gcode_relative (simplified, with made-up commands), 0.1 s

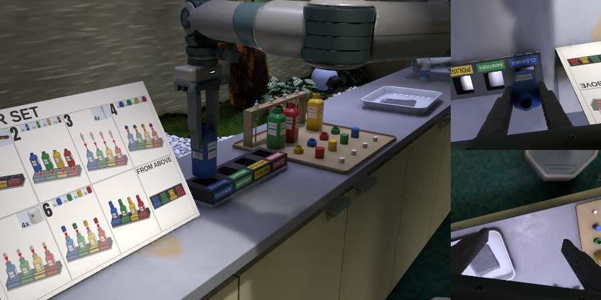R 481 -260 309, 0 0 -100, 14 99 0, 128. L 464 663 134, 0 -1 -100, -25 97 -1, 42. Base. Camera -354 1265 458, 74 -60 -32, -63 -78 1

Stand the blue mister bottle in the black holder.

T2 G91 G1 X-0.2 Y0.3 Z-2.8 A0.0 B0.0 C0.0 S31.8
